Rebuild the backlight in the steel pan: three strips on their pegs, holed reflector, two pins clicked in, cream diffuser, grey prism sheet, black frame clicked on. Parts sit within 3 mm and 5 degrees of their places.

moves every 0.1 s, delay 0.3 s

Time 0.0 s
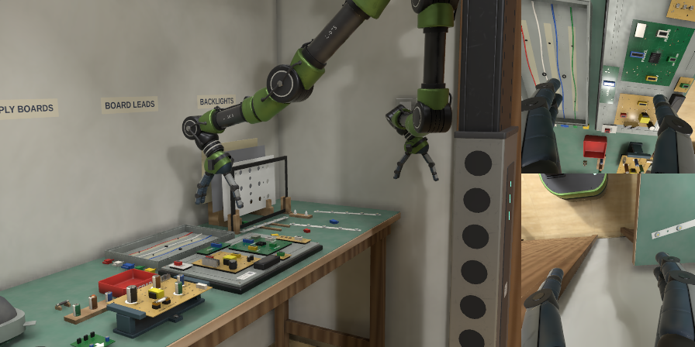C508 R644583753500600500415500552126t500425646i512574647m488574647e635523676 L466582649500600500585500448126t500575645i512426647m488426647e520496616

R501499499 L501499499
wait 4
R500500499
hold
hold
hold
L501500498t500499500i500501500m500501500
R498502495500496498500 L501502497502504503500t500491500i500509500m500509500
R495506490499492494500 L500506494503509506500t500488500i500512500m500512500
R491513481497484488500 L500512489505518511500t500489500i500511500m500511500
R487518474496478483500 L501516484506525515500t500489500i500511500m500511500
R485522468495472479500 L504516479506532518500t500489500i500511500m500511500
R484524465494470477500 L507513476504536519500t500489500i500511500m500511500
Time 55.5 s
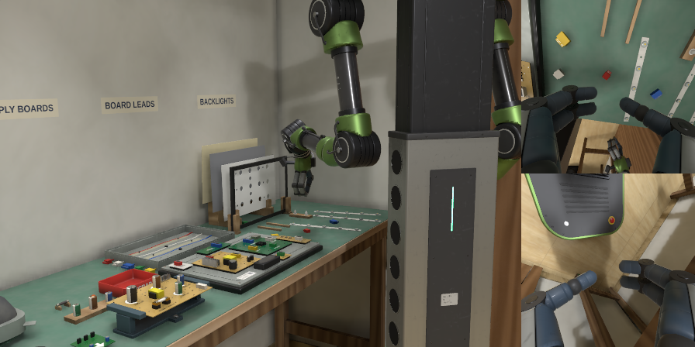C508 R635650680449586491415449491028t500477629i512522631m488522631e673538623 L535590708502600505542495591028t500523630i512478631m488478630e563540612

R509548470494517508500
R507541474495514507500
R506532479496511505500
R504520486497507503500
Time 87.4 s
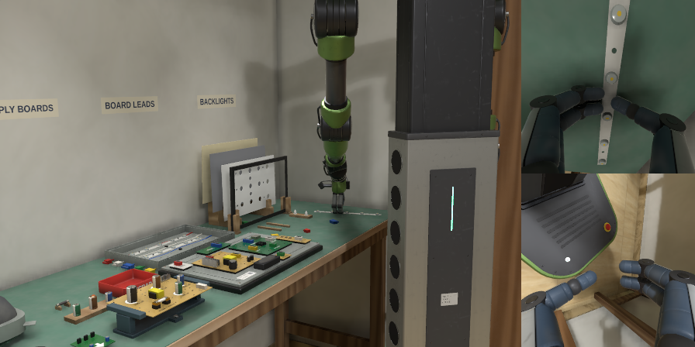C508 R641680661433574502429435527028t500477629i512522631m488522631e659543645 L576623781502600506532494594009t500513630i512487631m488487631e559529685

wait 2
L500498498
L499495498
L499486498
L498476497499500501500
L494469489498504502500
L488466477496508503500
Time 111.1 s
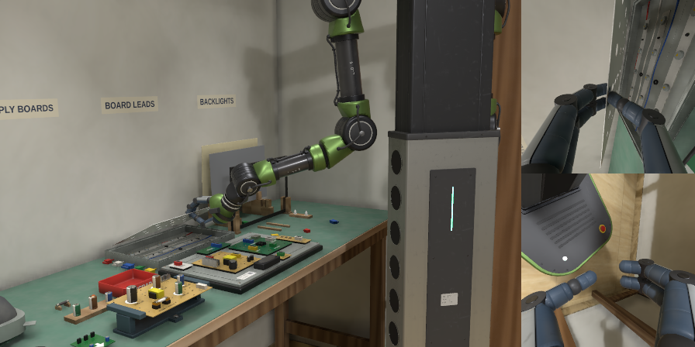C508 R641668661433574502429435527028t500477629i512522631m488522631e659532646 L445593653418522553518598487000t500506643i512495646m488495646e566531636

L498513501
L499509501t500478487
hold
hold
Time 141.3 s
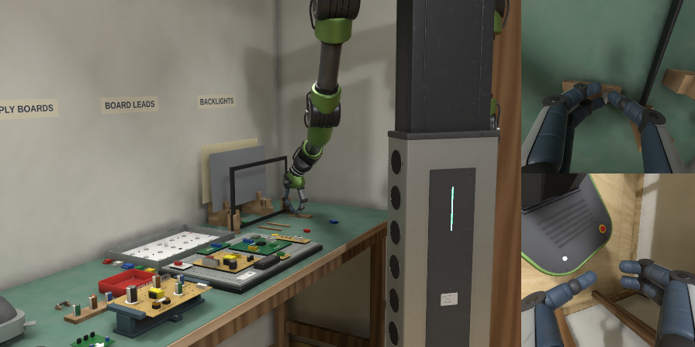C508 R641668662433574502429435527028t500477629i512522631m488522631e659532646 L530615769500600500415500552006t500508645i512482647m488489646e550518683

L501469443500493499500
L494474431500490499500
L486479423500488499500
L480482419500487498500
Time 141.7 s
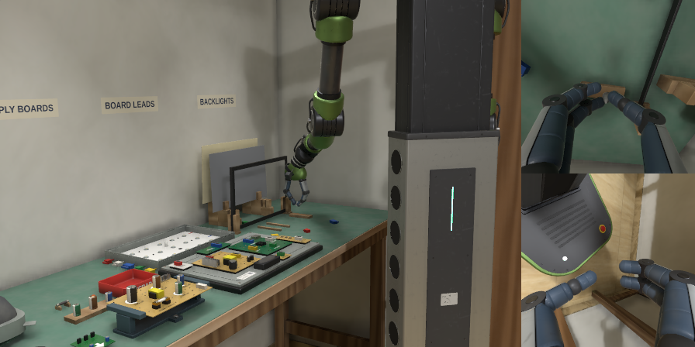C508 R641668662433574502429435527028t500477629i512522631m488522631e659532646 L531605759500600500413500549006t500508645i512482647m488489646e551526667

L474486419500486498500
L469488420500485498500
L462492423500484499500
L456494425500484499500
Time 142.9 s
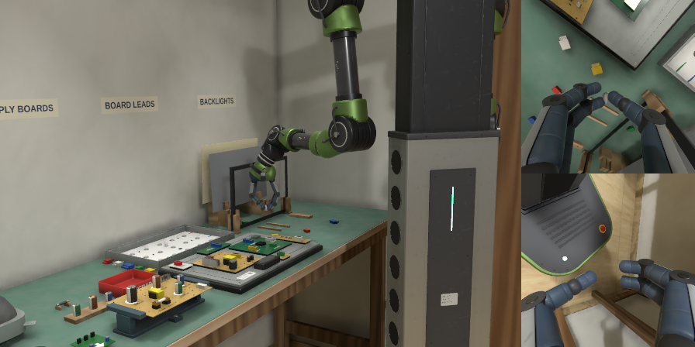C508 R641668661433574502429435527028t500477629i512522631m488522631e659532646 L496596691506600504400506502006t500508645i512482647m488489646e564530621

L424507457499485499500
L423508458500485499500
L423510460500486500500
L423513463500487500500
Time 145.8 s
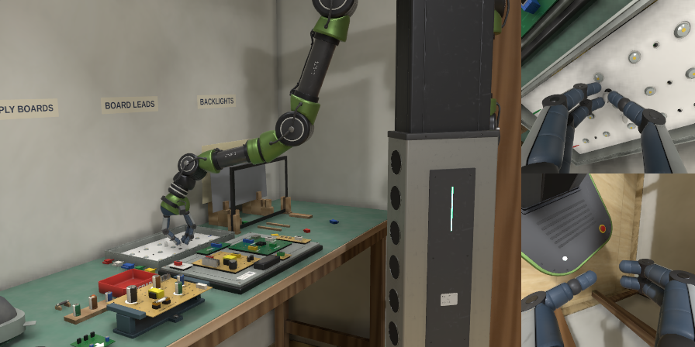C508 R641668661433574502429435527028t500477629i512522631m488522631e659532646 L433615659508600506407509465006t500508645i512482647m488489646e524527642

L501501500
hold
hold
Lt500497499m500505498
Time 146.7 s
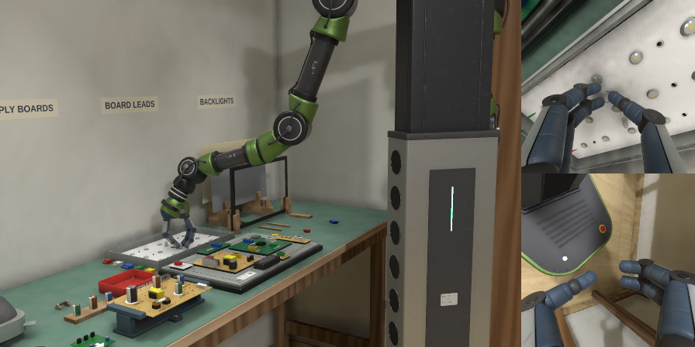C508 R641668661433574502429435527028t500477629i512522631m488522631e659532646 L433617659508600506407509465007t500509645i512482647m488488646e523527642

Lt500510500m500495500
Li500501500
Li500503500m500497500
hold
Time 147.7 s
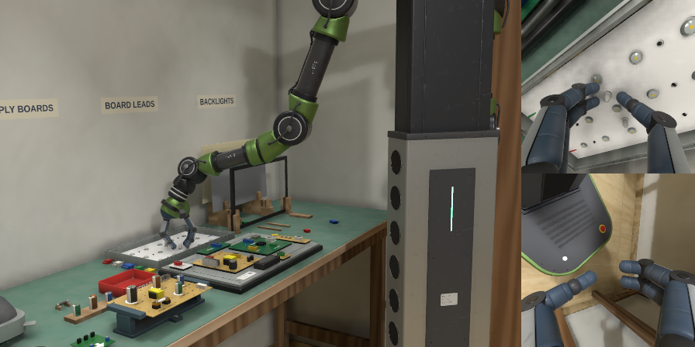C508 R641668661433574502429435527028t500477629i512522631m488522631e659532646 L433617659508600506407509465023t500520645i512480647m488481646e523527642

L510484506496500505500
L512488508495500506500
L511491508495501506500
L508495505
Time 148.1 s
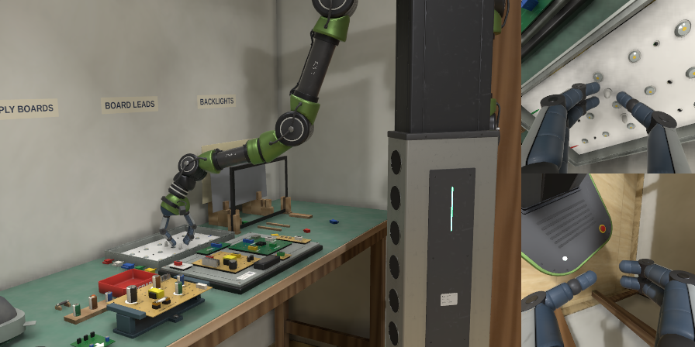C508 R641668661433574502429435527028t500477629i512522631m488522631e659532646 L434613659505600505407507464023t500520645i512480647m488481646e527528642

L505497503498500503500
hold
hold
hold
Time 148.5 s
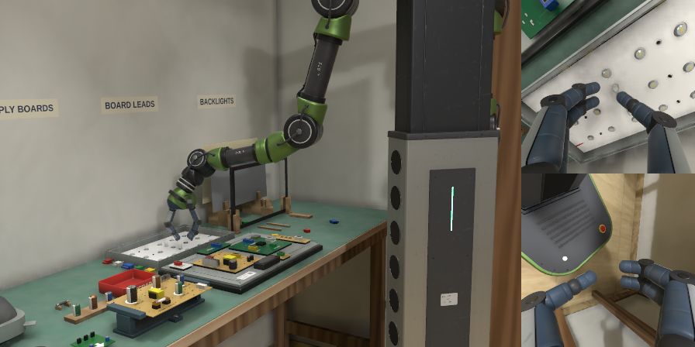C508 R641668661433574502429435527028t500477629i512522631m488522631e659532646 L437611661500600500406501465023t500520645i512480647m488481646e531529642

hold
L501500499t500497500i500504500m500504500
L501501499t500499500i500502500m500502500
L501503499t500495499i500504499m500504499
L501504500t500501500i500501500m500501500
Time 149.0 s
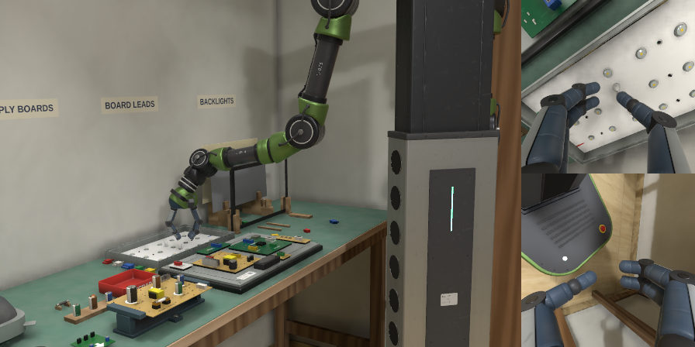C508 R641668661433574502429435527028t500477629i512522631m488522631e659532646 L437611662499600500407499465022t500520645i512481647m488481646e532529642

L501505500t500497499i500503499m500503499
L501505500t500500501i500500501m500500501
L502506500t500499500i500501500m500501500
L502507499t500496499i500504499m500503499
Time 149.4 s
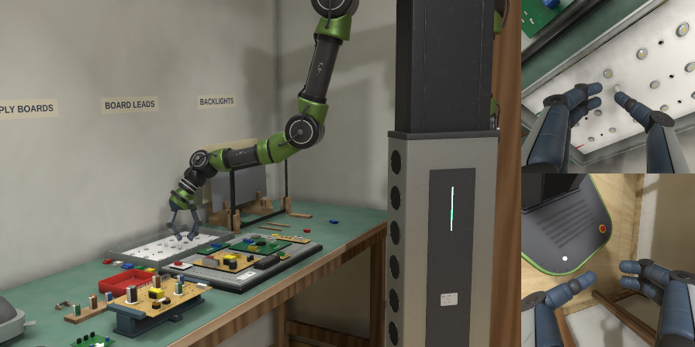C508 R641668661433574502429435527028t500477629i512522631m488522631e659532646 L437612662499600500406499465017t500518645i512484646m488484646e531529642

L502507499t500500501i500500501m500500501
L503508499i500499500m500499500
L504509499m500498501
L504511499i500499500
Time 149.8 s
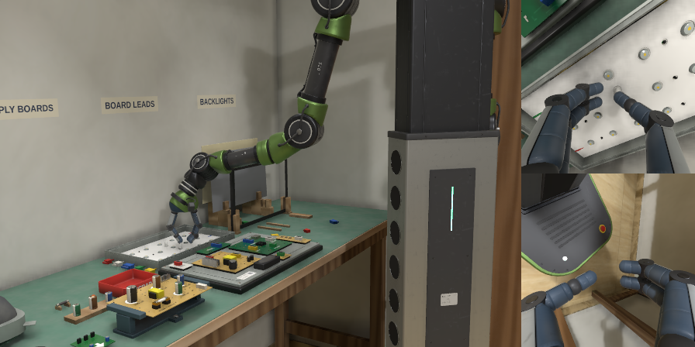C508 R641668661433574502429435527028t500477629i512522631m488522631e659532646 L437614662499600500407499465013t500516644i512485647m488485646e531529642

Lt500503502
hold
hold
Lt500504502
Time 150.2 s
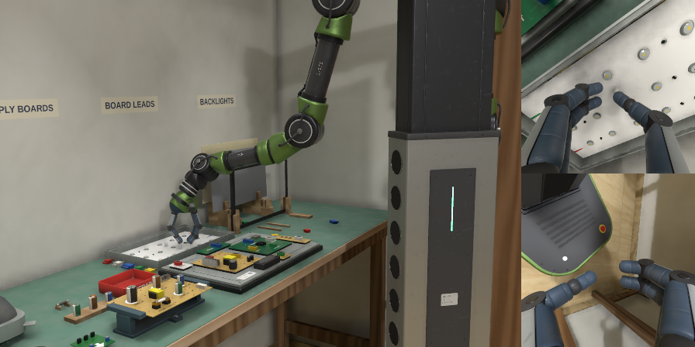C508 R641668661433574502429435527028t500477629i512522631m488522631e659532646 L437614661498600500407498465015t500515645i512484647m488484647e531529642

hold
hold
L504506499t500505503
L503502500
L503492502
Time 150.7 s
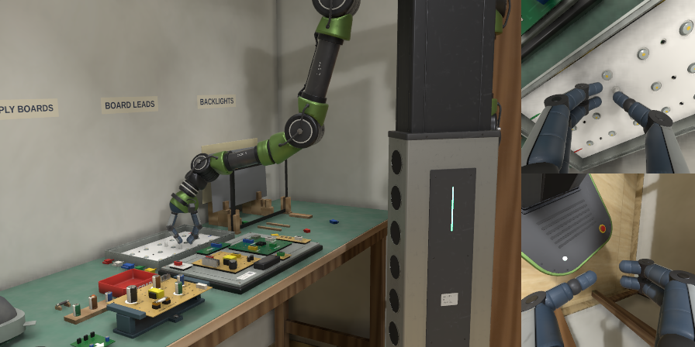C508 R641668661433574502429435527028t500477629i512522631m488522631e659532646 L437614661497600499407497465015t500516645i512484647m488484647e531529642

L502480504500501498500
L504463512500503499500
L507448520500506500500t500499499
L512438529501508501500t500497498
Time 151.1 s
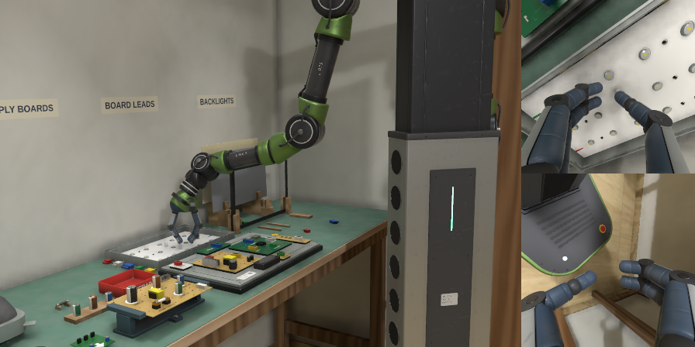C508 R641668661433574502429435527028t500477629i512522631m488522631e659532646 L437613662499600499406499465019t500520647i512484647m488484647e532529642

L515433535501510502500
L517432540501511502500
L518433542500512502500
L518433544500512502500
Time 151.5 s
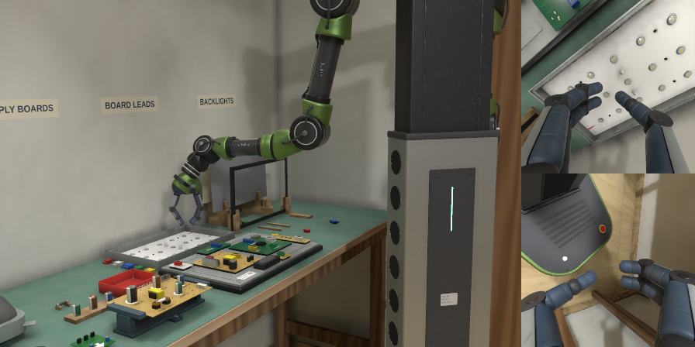C508 R641668661433574502429435527028t500477629i512522631m488522631e659532646 L440595670498600500404498472017t500518646i512484647m488484647e537530641

L519434544501512502500
L519435546501513502500
L520436548501513503500
L520438550501514503500
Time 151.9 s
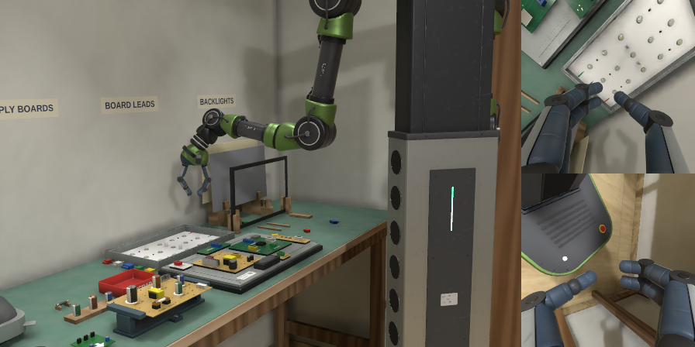C508 R641668661433574502429435527028t500477629i512522631m488522631e659532646 L445574684495600500401495484016t500517645i512484647m488484647e539531643

L521440552501514503500
L523445555501515503500
L524449558501516503500
L525455561501517503500
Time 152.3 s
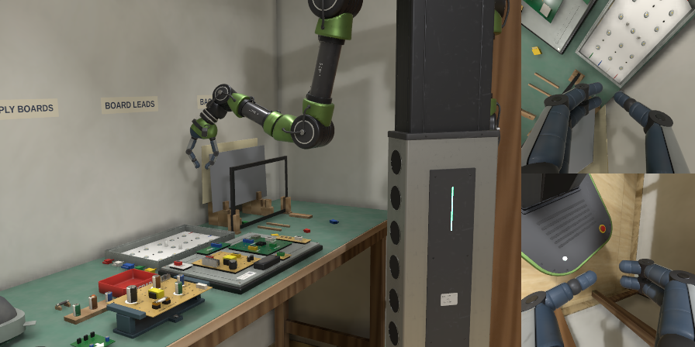C508 R641668661433574502429435527028t500477629i512522631m488522631e659532646 L451555699492600502400492499016t500517645i512484647m488484647e536530648

L526461564501518503500
L528468568501519504500
L529476571501520504500
L530486573501520504500
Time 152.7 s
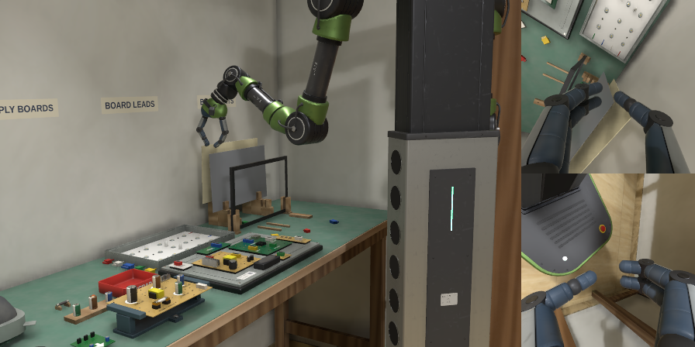C508 R641668661433574502429435527028t500477629i512522631m488522631e659532646 L458540719489599504402488517016t500517645i512484647m488484647e533527657

L530494573501520504500
L528503571501520504500
L525508567501519504500
L517512555501515503500
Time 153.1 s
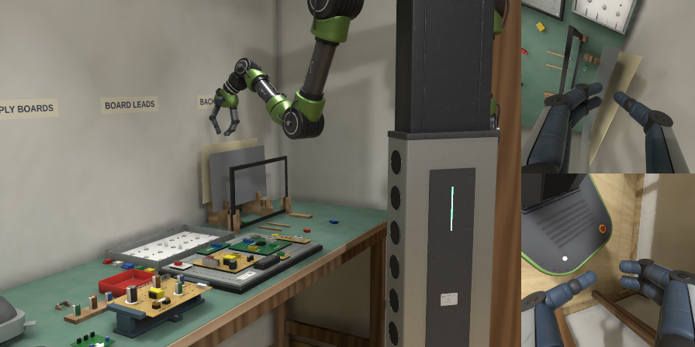C508 R641668662433574502429435527028t500477629i512522631m488522631e659532646 L466534742485599507409484537016t500517645i512484647m488484647e532524667

L508514541501510502500
L501513525
L497510513
L497506505
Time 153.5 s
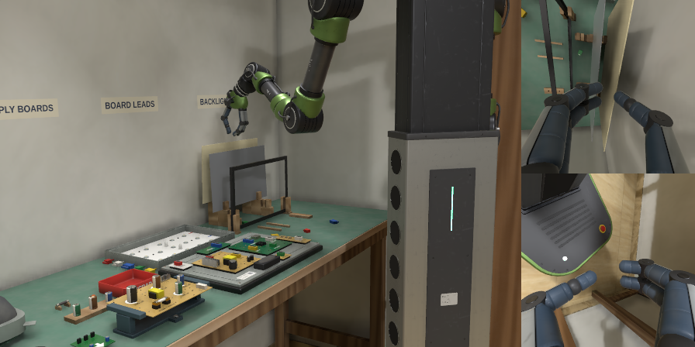C508 R641668662433574502429435527028t500477629i512522631m488522631e659532646 L472538761483598510417481553016t500517645i512484647m488484647e532520675

L498502501501501500500
hold
hold
hold
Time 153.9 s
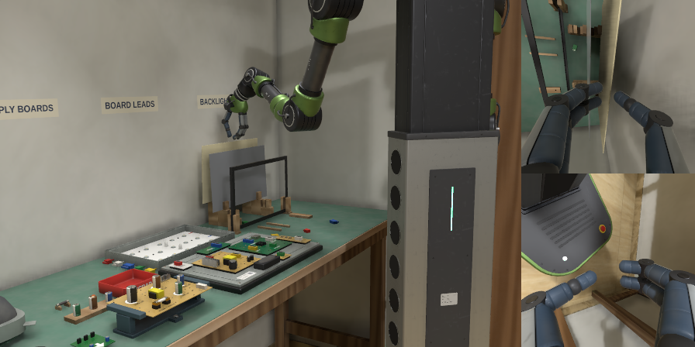C508 R641668661433574502429435527028t500477629i512522631m488522631e659532646 L471540764483598511418480554016t500517645i512484647m488484647e532519676

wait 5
L500503499500500501500
L499507499
L499512500
L498514501501499501500
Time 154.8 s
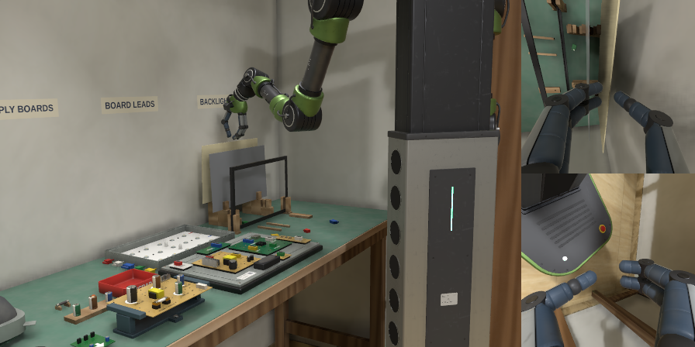C508 R641668661433574502429435527028t500477629i512522631m488522631e659532646 L471541764483598511419480554016t500517645i512484647m488484647e532520676

L498515501
L498513501
L499510500500500500500
L499507500
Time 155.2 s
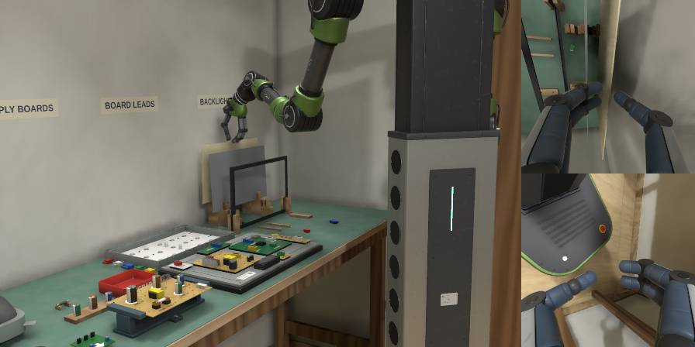C508 R641668662433574502429435527028t500477629i512522631m488522631e659532646 L470545765482598512418479554016t500517645i512484647m488484647e532520675

hold
hold
hold
hold
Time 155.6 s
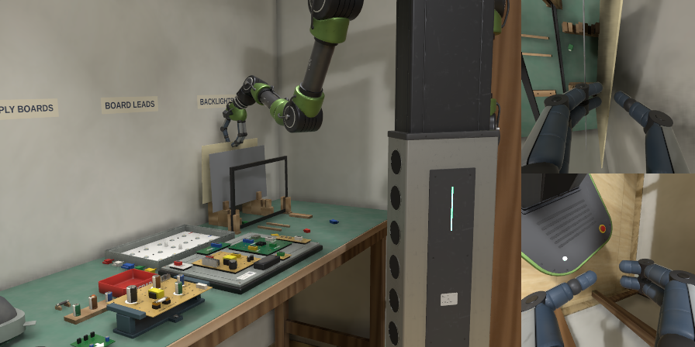C508 R641668661433574502429435527028t500477629i512522631m488522631e659532646 L470548765482598511418479554016t500517645i512484647m488484647e532520675

Lt500495500i500505500m500506500
hold
Lt500495500i500505500m500506500
Lt500495500i500505500m500506500
Lt500495500i500505500m500506500
Lt500495500i500505500m500506500
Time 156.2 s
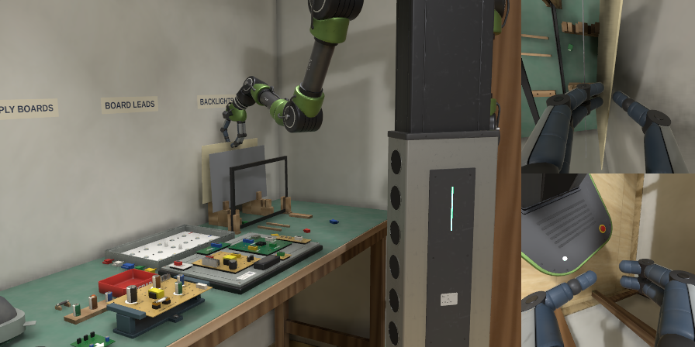C508 R641668661433574502429435527028t500477629i512522631m488522631e659532646 L470548765482598512418479554007t500513645i512488647m488489647e532520675

Lt500499500i500501500m500502499
Lt500485492i500511494m500513493
Lt500471480i500522487m500524485
Lt500463470i500530480m500532479
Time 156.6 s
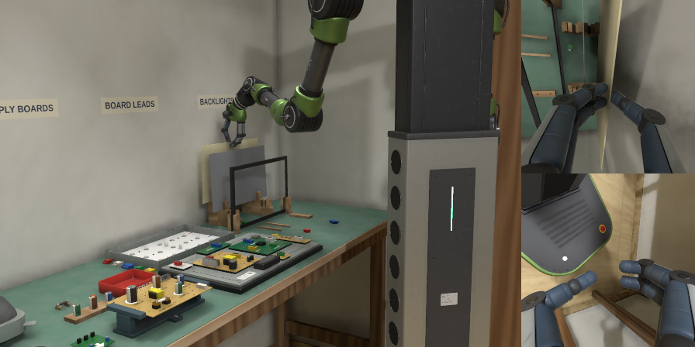C508 R641668661433574502429435527028t500477629i512522631m488522631e659532646 L470548765482598512418479554000t500509646i512492647m488493648e532520675

Lt500465472i500529482m500531480
hold
hold
hold
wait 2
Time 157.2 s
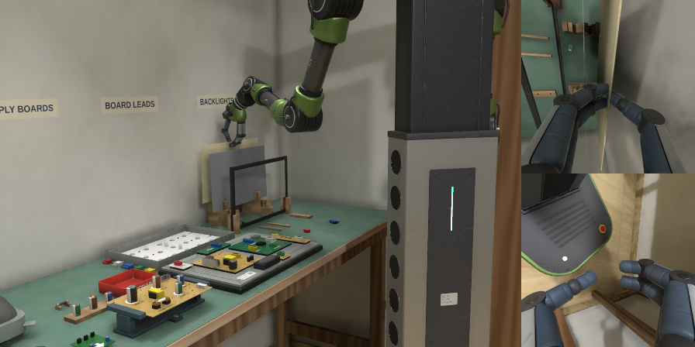C508 R641668661433574502429435527028t500477629i512522631m488522631e659532646 L470548765483598511418479554000t500507644i512494645m488494646e532520675

hold
L501494499500500499500
L501488499499500498500
L502479499497500495500
L502470499495500494500
L503459499495500493500
L504451498496500494500
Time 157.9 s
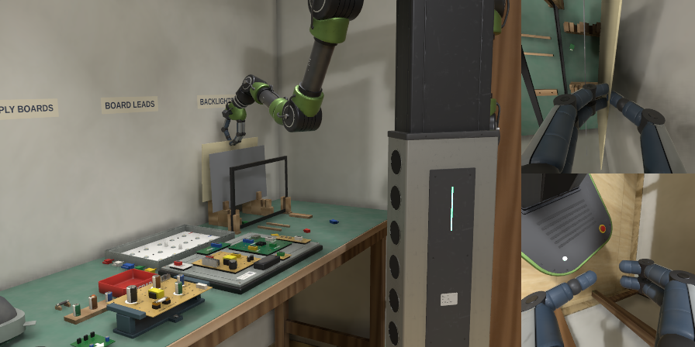C508 R641668661433574502429435527028t500477629i512522631m488522631e659532646 L470546765485598510418482554000t500506644i512494645m488494646e531519676

L504442497
L504437496498501497500t500467475m500532480
L505433496499500499500
L507431495500500500500
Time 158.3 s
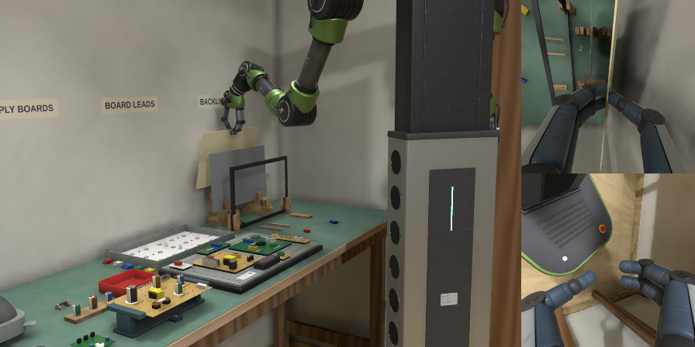C508 R641668662433574502429435527028t500477629i512522631m488522631e659532646 L471532765492600506417490555000t500505643i512493646m488494646e527515683

L512431492501500502500
L517434489502500503500
L526443481504500504500
L534453474507499503500
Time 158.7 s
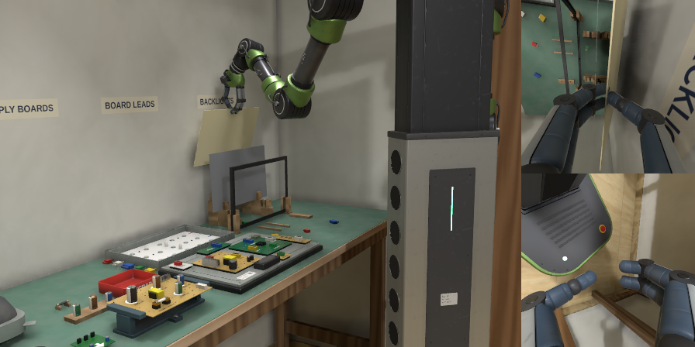C508 R641668662433574502429435527028t500477629i512522631m488522631e659532646 L473511764492600505417491555000t500505643i512493646m488494646e524509689

L539464466513498497500
L539472461519497490500t500468477i500530481m500532479
L535478457524496482500
L531482455527496476500
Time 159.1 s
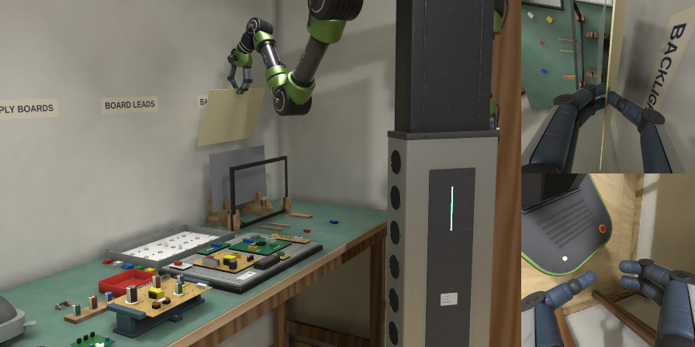C508 R641668662433574502429435527028t500477629i512522631m488522631e659532646 L482495757489599512417484554000t500505643i512493646m488494646e526509690

L530486452528496471500
L530489449527495467500
L528495446525494464500
L525500445522494462500
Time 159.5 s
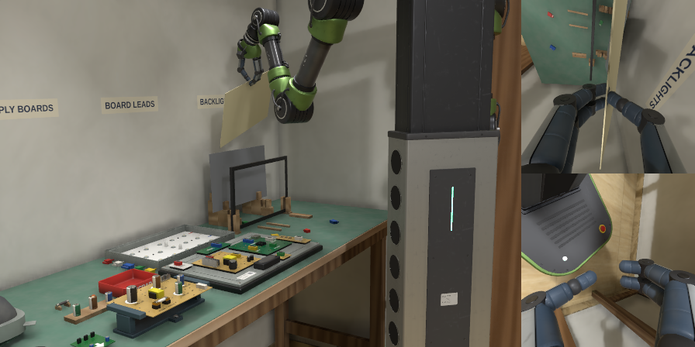C508 R641668661433574502429435527028t500477629i512522631m488522631e659532646 L492489745509592539412489546000t500505643i512493646m488494646e525515680

L518508444519493460500m500533478
L511513443517493459500
L501520443518493459500
L493524443519493461500
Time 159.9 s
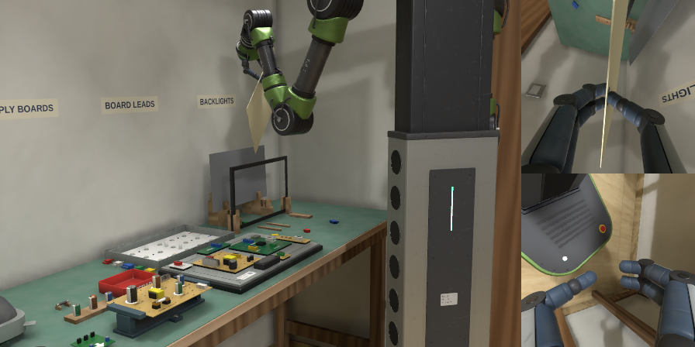C508 R641668661433574502429435527028t500477629i512522631m488522631e659532646 L501488729537570561409513540000t500505643i512493646m488494646e525524661

L485529442522492463500
L480532441525490466500
L476536440529488469500
L474540441531486472500
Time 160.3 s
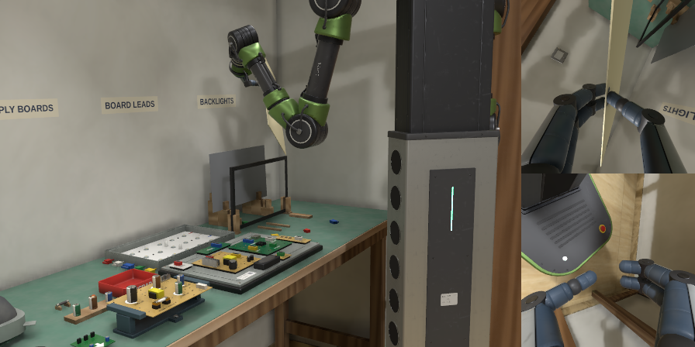C508 R641668661433574502429435527028t500477629i512522631m488522631e659532646 L500495712555536575418543539000t500505643i512493646m488494646e538531641

L473543443532484474500t500469478i500531480m500533477
L474546447532483476500
L475547450531482477500
L476547454530482478500
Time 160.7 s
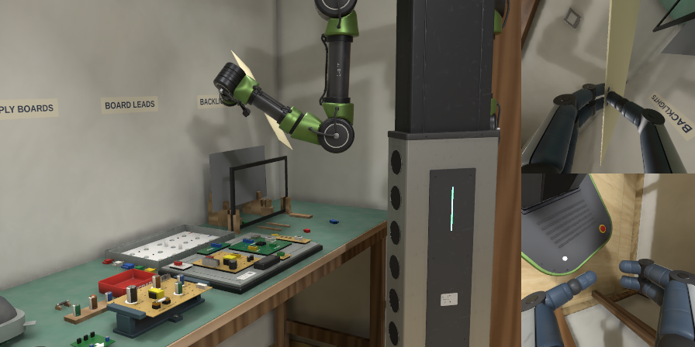C508 R641668661433574502429435527028t500477629i512522631m488522631e659532646 L491506694549493587429555544000t500505643i512493646m488494646e557532634

L476547456528481477500
L476547458527481476500
L474547459525480475500
L473548459523479474500
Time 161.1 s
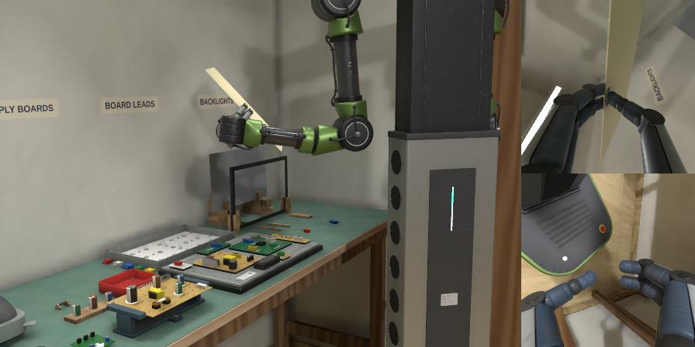C508 R641668661433574502429435527028t500477629i512522631m488522631e659532646 L483520678525455586434557549000t500505643i512493646m488494646e566531637

L469549458520477473500t500470479m500534476
L466551458517475472500
L464552459511475472500
L464553461506475471500
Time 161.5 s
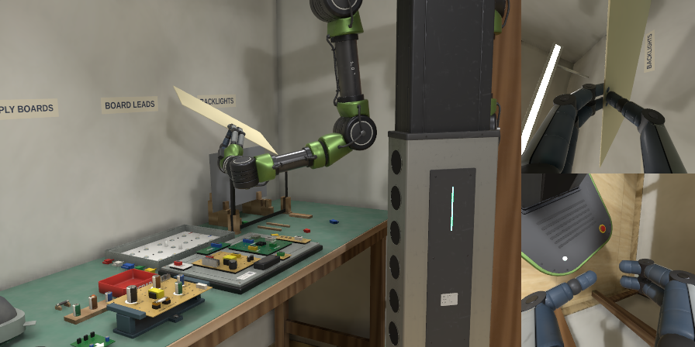C508 R641668661433574502429435527028t500477629i512522631m488522631e659532646 L473534665490432573439562549000t500505642i512493646m488494646e567531639

L465553467499477470500
L466554473494479469500
L469552483488483468500
L473550493484487468500t500471481i500532479
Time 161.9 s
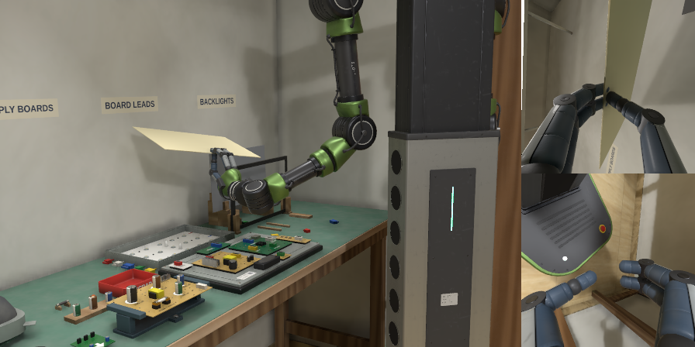C508 R641668661433574502429435527028t500477629i512522631m488522631e659532646 L461551652451435558448576540000t500505642i512493646m488494646e567531640

L479546502482492469500
L483542507482495471500
L486537510482496474500
L488531510483496477500
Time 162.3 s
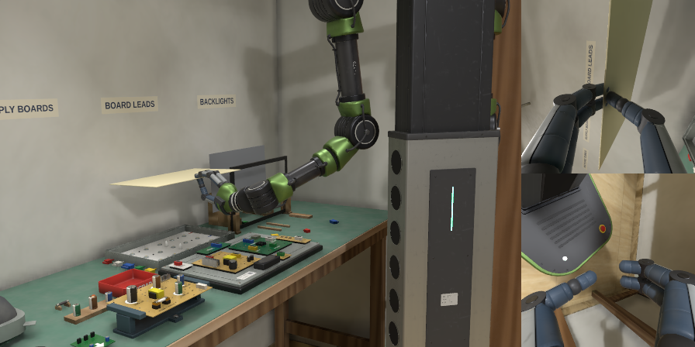C508 R641668661433574502429435527028t500477629i512522631m488522631e659532646 L451569649424466556473594521000t500505643i512493646m488494646e569530641

L490524508486496482500
L493516505489497488500
L495509502493498493500
hold
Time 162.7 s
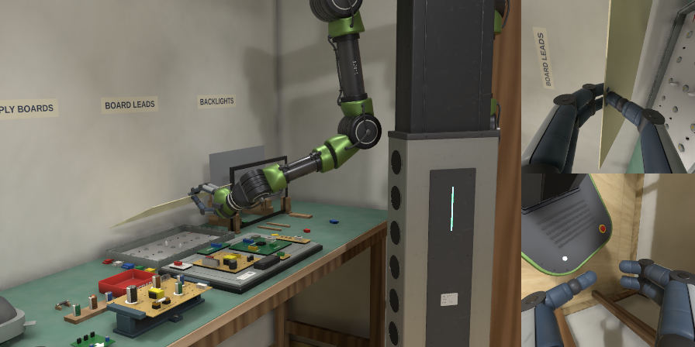C508 R641668661433574502429435527028t500477629i512522631m488522631e659532646 L447580652417498556499600503000t500505643i512493646m488494646e570530639

hold
hold
L501499500i500532478m500535475
hold
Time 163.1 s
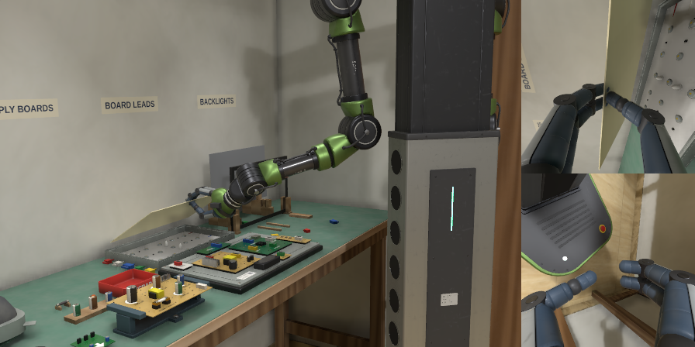C508 R641668661433574502429435527028t500477629i512522631m488522631e659532646 L446583652416507554505600496000t500505643i512493646m488494646e570530638

hold
L501499500501500501500
L500502500
L498507501501500502500t500472482
L496513502501500503500
L495518504501500503500
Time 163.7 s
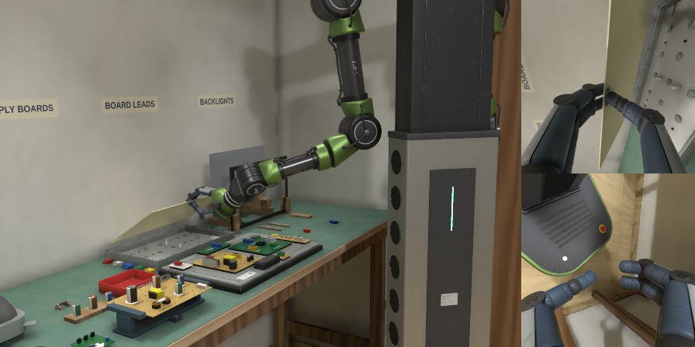C508 R641668661433574502429435527028t500477629i512522631m488522631e659532646 L446583652416506554505600497000t500505643i512493646m488494646e570530638

L495520504501499503500
L496517503
L497513502
L499509501t500472483i500533477m500535474
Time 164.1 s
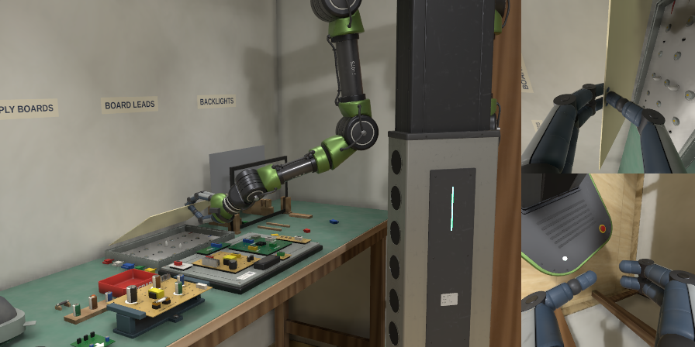C508 R641668661433574502429435527028t500477629i512522631m488522631e659532646 L444588653416503554503600498000t500505643i512493646m488494646e567531637

L499506501
hold
L500501500
hold
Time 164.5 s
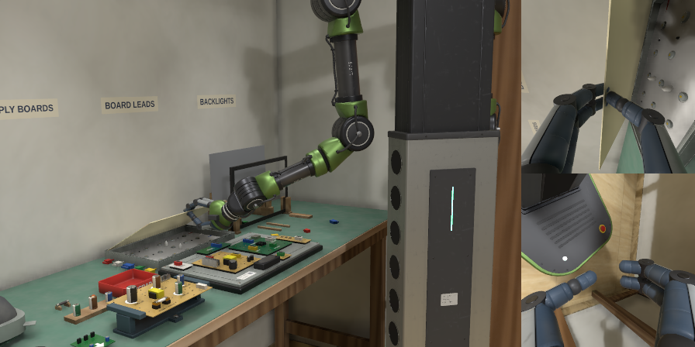C508 R641668661433574502429435527028t500477629i512522631m488522631e659532646 L443592654416503554502600498000t500505643i512493646m488494646e565531636

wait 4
L501500500
hold
hold
hold
Lt500479489i500526484m500528482
Lt500493497i500510496m500511495
